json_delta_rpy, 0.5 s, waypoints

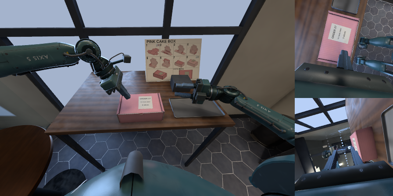R 470 -194 976, 34 94 -7, -3 -6 -100, 40. L 444 44 983, 2 -42 -91, -100 3 -3, 0. Base. Head -6 42. Camera 112 -9 1262, 74 -8 -67, -11 -99 0

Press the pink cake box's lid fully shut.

{"right": {"position": {"x": 0.1, "y": 0.1, "z": 0.0}, "rotation": {"roll": 0.0, "pitch": 0.1, "yaw": 0.1}}, "left": {"position": {"x": 17.8, "y": 29.9, "z": 23.6}, "rotation": {"roll": 0.1, "pitch": 0.0, "yaw": 0.0}}, "base": {"forward": -0.1, "left": 0.2, "turn_left": 0.0}}
